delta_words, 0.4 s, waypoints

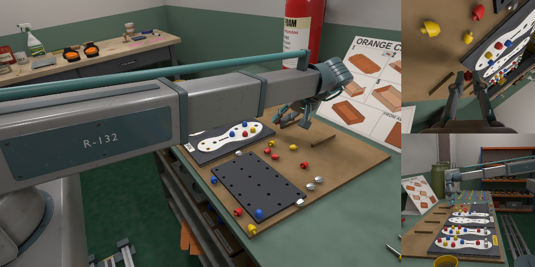R 210 446 728, -44 78 45, -87 -50 1, 17. Base. Camera 525, -7 54 84, 99 12 0

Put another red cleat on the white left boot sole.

R left 53 down 8 away 40 tipaway 19 ccw 36 tipright 25 close 17
